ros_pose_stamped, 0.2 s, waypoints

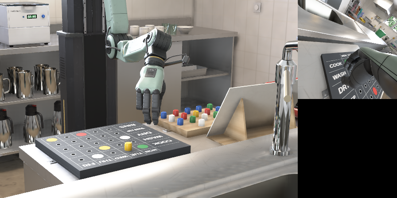R 603 -147 70, 1 0 -100, 64 -77 1, 31, tips 19 31 148, 31 81 150, 8 81 150, -13 48 80. Camera 1855 -1032 511, -80 55 -24, 57 82 1
pose: {position: {x: 0.6027, y: -0.1467, z: 0.0700}, orientation: {x: 0.940, y: 0.341, z: 0.002, w: 0.003}}
gripper: {position: 0.0307}
thumb: {thumb_x: 0.0190, thumb_y: 0.0313, thumb_z: 0.1484}
index: {index_x: 0.0310, index_y: 0.0809, index_z: 0.1496}
middle: {middle_x: 0.0084, middle_y: 0.0813, middle_z: 0.1499}
ring: {ring_x: -0.0134, ring_y: 0.0481, ring_z: 0.0795}

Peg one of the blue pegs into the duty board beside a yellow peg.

pose: {position: {x: 0.5797, y: -0.0952, z: 0.0689}, orientation: {x: 0.940, y: 0.342, z: 0.000, w: -0.001}}
thumb: {thumb_x: 0.0192, thumb_y: 0.0316, thumb_z: 0.1484}
index: {index_x: 0.0310, index_y: 0.0804, index_z: 0.1496}
middle: {middle_x: 0.0084, middle_y: 0.0816, middle_z: 0.1500}
ring: {ring_x: -0.0134, ring_y: 0.0481, ring_z: 0.0796}
